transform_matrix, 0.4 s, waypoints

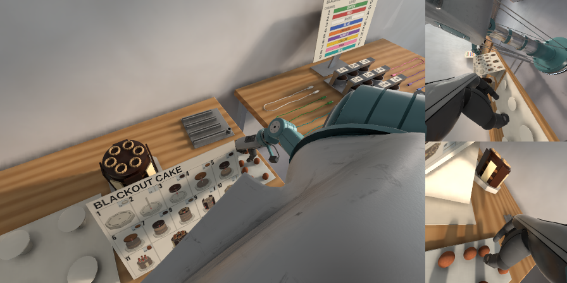R 288 -480 907, 0 0 -100, 93 36 0, 20, tips 15 23 124, 15 70 125, 7 44 74. L 289 502 1122, 48 -10 -87, 17 98 -2, 24, tips 15 -20 124, 15 -74 126, 7 -43 74. Base. Head -48 52. Camera 66 -56 1608, 41 -46 -79, -74 -67 0
right matrix: -0.363 0.932 0.000 0.288 0.932 0.363 -0.002 -0.480 -0.002 -0.001 -1.000 0.907; gripper: 0.020; thumb: 0.015 0.023 0.124; index: 0.015 0.070 0.125; middle: 0.007 0.044 0.074
left matrix: -0.861 0.172 0.478 0.289 0.140 0.985 -0.103 0.502 -0.488 -0.021 -0.872 1.122; gripper: 0.024; thumb: 0.015 -0.020 0.124; index: 0.015 -0.074 0.126; middle: 0.007 -0.043 0.074
base: 0.000 0.000 0.000
head: -0.836 0.908

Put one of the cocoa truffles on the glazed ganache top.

right matrix: -0.362 0.932 -0.001 0.290 0.932 0.362 -0.003 -0.478 -0.002 -0.001 -1.000 0.878; gripper: 0.019; thumb: 0.015 0.022 0.125; index: 0.015 0.070 0.126; middle: 0.007 0.043 0.074
left matrix: -0.861 0.172 0.478 0.289 0.140 0.985 -0.102 0.502 -0.488 -0.021 -0.872 1.122; thumb: 0.016 -0.020 0.124
